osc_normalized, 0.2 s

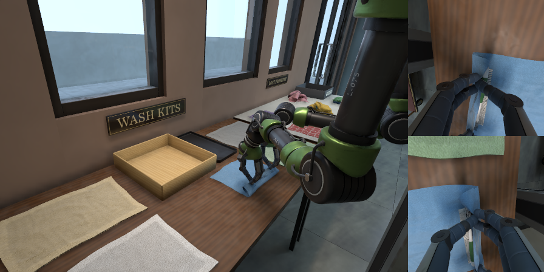R 352 -163 51, -24 1 -97, -97 3 24, 0, tips 0 -5 144, 12 5 146, -12 2 146. L 359 -16 50, -24 1 -97, 97 -3 -24, 0, tips 0 7 144, 12 -2 146, -12 -2 146. Base. Camera 52 669 546, 58 -71 -41, -76 -64 4

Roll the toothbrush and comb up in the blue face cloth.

[0.047, -0.001, -0.007, 0.000, 0.000, 0.000, 1.00, 0.000, 0.000, 0.000, 0.000, 0.000, 0.000, 0.000, 0.000, 0.000, 0.045, -0.005, -0.001, -0.004, 0.010, 0.007, 0.99, 0.000, 0.000, 0.000, 0.000, 0.000, 0.000, 0.000, 0.000, 0.000, 0.000, 0.000, 0.000]
